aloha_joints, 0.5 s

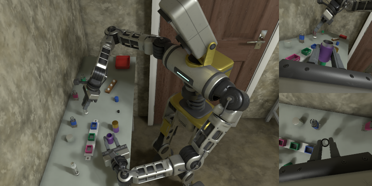R joints 85 69 -96 117 -123 68 67, 477 -316 100, 47 -10 -88, -21 -98 0, 21. L joints 37 4 -27 58 -72 82 -89, 470 -65 99, -22 -98 0, -98 22 1, 30. Torso joints 468. Base. Camera 688 492 969, -41 -58 -71, -82 58 -1
[0.645, 0.063, -0.464, 1.014, -1.254, 1.439, -1.550, 0.28, 1.487, 1.207, -1.679, 2.035, -2.148, 1.191, 1.174, 0.19, 0.468, 0.000, 0.000, 0.000]

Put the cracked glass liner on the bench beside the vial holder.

[0.645, 0.063, -0.464, 1.012, -1.254, 1.440, -1.551, 0.00, 1.405, 1.183, -1.707, 1.996, -2.235, 1.120, 1.223, 0.16, 0.468, 0.000, 0.000, 0.000]
